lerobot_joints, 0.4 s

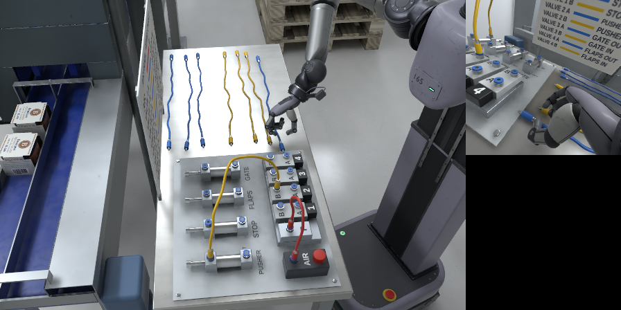R joints 49 90 87 134 1 34 -56, 382 -197 32, 17 47 -86, 94 -34 0, 14, tips 14 21 91, 14 58 91, 5 36 62, -8 34 56. Torso joints 846. Base. Camera 879 550 893, -29 -62 -73, -91 42 -1
{"j1.pos": 48.9, "j2.pos": 89.7, "j3.pos": 87.2, "j4.pos": 133.7, "j5.pos": 1.1, "j6.pos": 34.1, "j7.pos": -56.4, "grip.pos": 17, "thumb_x.pos": 14.2, "thumb_y.pos": 20.8, "thumb_z.pos": 90.7, "index_x.pos": 14.2, "index_y.pos": 57.9, "index_z.pos": 91.2, "middle_x.pos": 5.5, "middle_y.pos": 36.1, "middle_z.pos": 61.9, "ring_x.pos": -8.2, "ring_y.pos": 34.0, "ring_z.pos": 55.7, "t1.pos": 845.6, "forward.pos": 0.0, "left.pos": 0.0, "turn_left.pos": 0.0}

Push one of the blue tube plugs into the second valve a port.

{"j1.pos": 50.3, "j2.pos": 88.4, "j3.pos": 88.0, "j4.pos": 130.8, "j5.pos": 5.3, "j6.pos": 32.6, "j7.pos": -59.5, "grip.pos": 18, "thumb_x.pos": 14.6, "thumb_y.pos": 20.6, "thumb_z.pos": 90.0, "index_x.pos": 14.1, "index_y.pos": 57.7, "index_z.pos": 91.1, "middle_x.pos": 5.5, "middle_y.pos": 36.1, "middle_z.pos": 62.0, "ring_x.pos": -8.2, "ring_y.pos": 34.0, "ring_z.pos": 55.8, "t1.pos": 845.6, "forward.pos": -13.6, "left.pos": 4.9, "turn_left.pos": 0.0}
